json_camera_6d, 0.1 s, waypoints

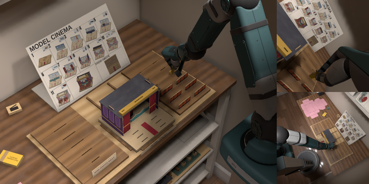R 135 -101 1700, 16 48 86, -70 -57 44, 0, tips 15 38 124, 17 52 125, 6 45 63. Base. Camera 1380, 0 -69 -73
{"arm": {"position": [0.135, -0.101, 1.700], "rotation": [-0.700, 0.672, -0.243, -0.697, -0.566, 0.441], "gripper": 0.000, "thumb": [0.015, 0.038, 0.124], "index": [0.017, 0.052, 0.125], "middle": [0.006, 0.045, 0.063]}, "base": [0.000, 0.000, 0.000]}

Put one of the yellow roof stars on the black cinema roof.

{"arm": {"position": [0.134, -0.101, 1.699], "rotation": [-0.699, 0.672, -0.246, -0.698, -0.565, 0.439], "gripper": 0.000, "thumb": [0.016, 0.045, 0.121], "index": [0.018, 0.045, 0.123], "middle": [0.006, 0.045, 0.063]}, "base": [0.024, 0.000, 0.000]}
